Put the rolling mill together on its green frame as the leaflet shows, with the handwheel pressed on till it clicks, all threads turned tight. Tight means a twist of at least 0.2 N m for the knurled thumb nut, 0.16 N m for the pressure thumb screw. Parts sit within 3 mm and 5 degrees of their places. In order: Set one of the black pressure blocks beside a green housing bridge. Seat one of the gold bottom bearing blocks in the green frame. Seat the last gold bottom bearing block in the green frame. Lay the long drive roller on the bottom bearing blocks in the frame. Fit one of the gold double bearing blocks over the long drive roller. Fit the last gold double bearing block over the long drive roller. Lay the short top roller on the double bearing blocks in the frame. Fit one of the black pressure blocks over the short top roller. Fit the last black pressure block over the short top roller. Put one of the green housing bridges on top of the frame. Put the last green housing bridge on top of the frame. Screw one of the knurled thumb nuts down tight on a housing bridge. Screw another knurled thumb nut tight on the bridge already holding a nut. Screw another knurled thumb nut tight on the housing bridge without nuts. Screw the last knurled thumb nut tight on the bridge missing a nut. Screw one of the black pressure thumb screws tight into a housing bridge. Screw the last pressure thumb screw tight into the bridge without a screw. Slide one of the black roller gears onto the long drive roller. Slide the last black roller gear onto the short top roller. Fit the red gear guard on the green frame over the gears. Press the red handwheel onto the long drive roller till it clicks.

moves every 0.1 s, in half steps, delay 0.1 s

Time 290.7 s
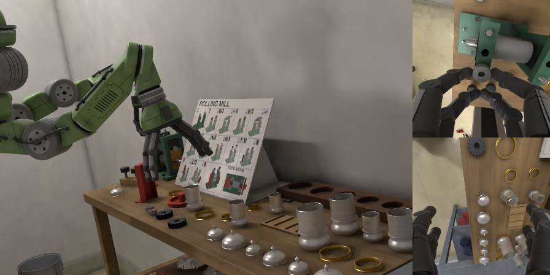C510 R475564550520598495585485551126t518426647i518574647m482574647r482426647e396539570 L436566727492599494563500423023t518520646i518480647m482492647r482506647e375517693

L497498501500504500500t500497499i500504499m500507497r500493497
L496498502500524500500t500484493i500523490m500526485r500474484
L494500505500550500500t500471485i500540476m500541469r500459468
Re498492499 L493500510500578500500t500467480i500545468m500546460r500454459
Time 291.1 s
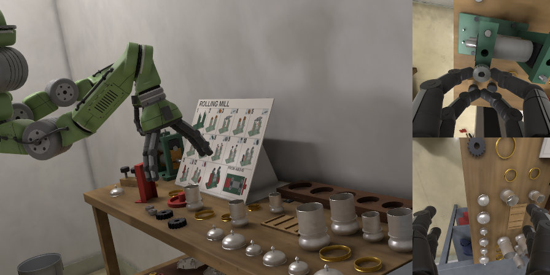C510 R475564550520598495585485551126t518426647i518574647m482574647r482426647e396539570 L436566727491599494558500418018t518517646i518483646m482494647r482505647e375517693

L494498513500600500500i500544469m500545461r500455460
L495498514500610500500e506516499
L500498514500614500500e501506498
L503498514498614499500t500468481e499504497
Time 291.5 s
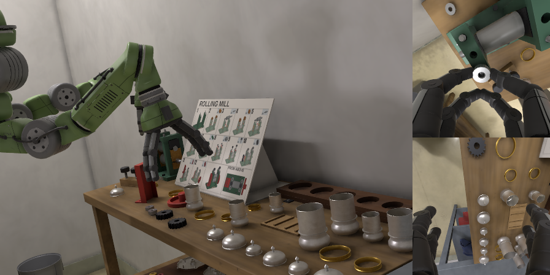C510 R475564550520598494585486551126t518426647i518574647m482574647r482426647e396538571 L436566730489599501493500400016t518516645i518484645m482495646r482504646e376521692

L505498513498612499500e497508498
L508498510500612500500e498514496
L509498508500614500500
L511498505500614500500
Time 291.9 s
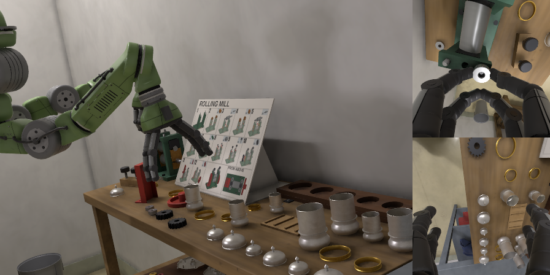C510 R475564550520598494585485551126t518426647i518574647m482574647r482426647e396538571 L437566733494599508421500438016t518516645i518484645m482495646r482504646e375523692

L512498503500614500500
L513498499500614500500
L512498496500612500500
L510498492500612500500
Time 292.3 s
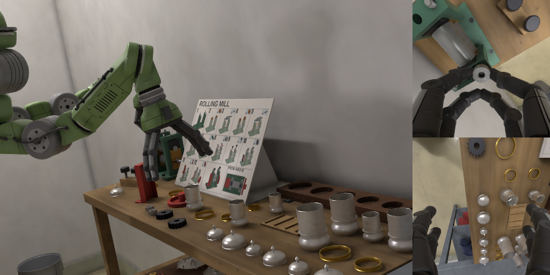C510 R475564550520598495585485551126t518426647i518574647m482574647r482426647e396538571 L441566734502599510402500519016t518516645i518484645m482495646r482504646e376529692

L510498490500612500500
L506498487500612500500
L505498486500612500500e501502506
L501498484500612500500e501492506
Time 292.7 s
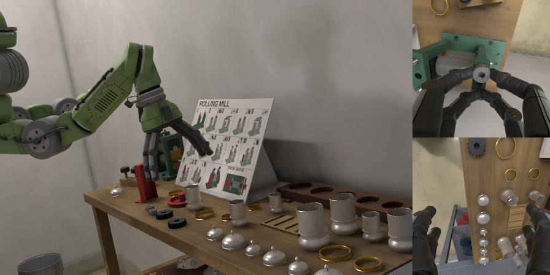C510 R475564550520598494585485551126t518426647i518574647m482574647r482426647e396538571 L444566732509599506448500585016t518516645i518484645m482495646r482504646e376533693

Re502500501 L498498484500612500500e499484504
L496498485500612500500
L491498484500612500500
L487498487500614500500
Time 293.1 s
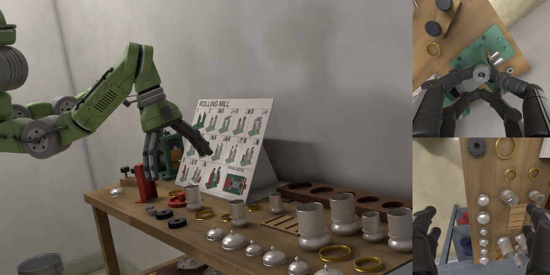C510 R475564550520598495585485551126t518426647i518574647m482574647r482426647e396538571 L444566728510599497528500596016t518516645i518484645m482495646r482504646e375532693

L486498488500614500500
L484498492500612500500
L483498493500608500500t501475488i500536479m500537474r500463473
L485498497500590500500t500491497i500514495m500514493r500486493
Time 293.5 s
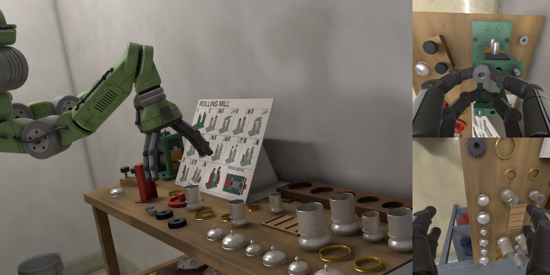C510 R475564550520598495585485551126t518426647i518574647m482574647r482426647e396538571 L442567726504599491591500542016t518516645i518484645m482495646r482504646e376531694

L488498499500566500500t500501500i500500501m500500501r500501500
L491498499500538500500i500499500m500499500
L496498499t500501499i500499499m500499499r500501499
L497496501t500501499i500498499m500498499r500501499
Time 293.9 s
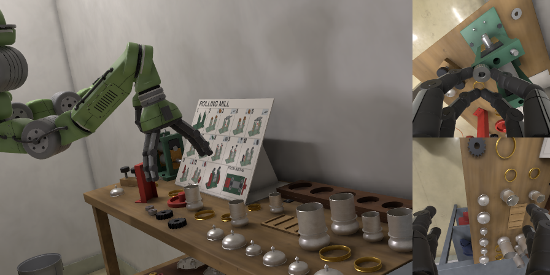C510 R475564550520598495585485551126t518426647i518574647m482574647r482426647e396538571 L439566725499599490600500492021t518519646i518482646m482493647r482506647e377528694

L498494499500494500500t500505500i500495500m500494500r500506500
L500494500500474500500t500510501i500491501m500486500r500514500
L503496499500448500500t500507501i500493501m500486500r500516500
L508498503501420498500t500503501i500497501m500489500
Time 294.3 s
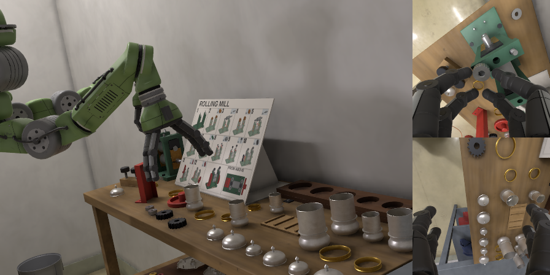C510 R475564550520598495585485551126t518426647i518574647m482574647r482426647e396538571 L440566725500599490600500499031t518524646i518477646m482487647r482512646e376527694

L511498505501398498500t500498500i500502500
L510498507500390500500t500497500i500502500
L509498508500388500500t500497500
L507498512500388500500
